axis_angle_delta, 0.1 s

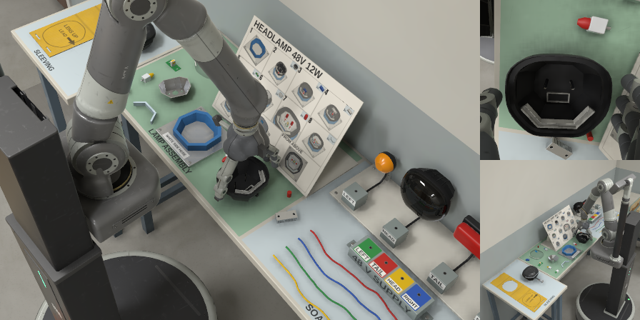R 376 -133 60, 0 0 -100, 100 8 0, 152, tips 0 -89 176, 30 87 178, 0 87 178, -30 87 178. Camera -305 -864 1322, 43 47 -77, 75 -66 1

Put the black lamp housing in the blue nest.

position: 0.0 0.0 -0.1; rotation: -0.16 -0.97 -0.18 0.1; gripper: 15.1; thumb: 0.0 0.2 0.0; index: 0.0 -0.2 0.0; middle: 0.0 -0.2 0.0; ring: 0.0 -0.2 0.0
